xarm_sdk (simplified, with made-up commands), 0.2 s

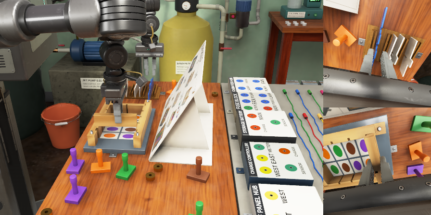R 380 -146 109, 0 0 -100, -8 -100 0, 15. L 474 251 106, 0 0 -100, -100 9 0, 18. Base. Camera 507 -1091 624, 1 89 -45, 100 -2 -2
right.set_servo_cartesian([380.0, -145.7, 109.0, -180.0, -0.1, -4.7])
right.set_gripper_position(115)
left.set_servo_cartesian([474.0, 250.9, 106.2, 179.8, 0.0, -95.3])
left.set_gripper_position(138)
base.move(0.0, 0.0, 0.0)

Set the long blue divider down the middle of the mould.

right.set_servo_cartesian([379.0, -137.1, 93.9, -180.0, -0.1, -6.7])
right.set_gripper_position(3)
left.set_servo_cartesian([474.0, 250.3, 106.3, 179.8, 0.0, -95.3])
base.move(0.1, 0.0, 0.0)
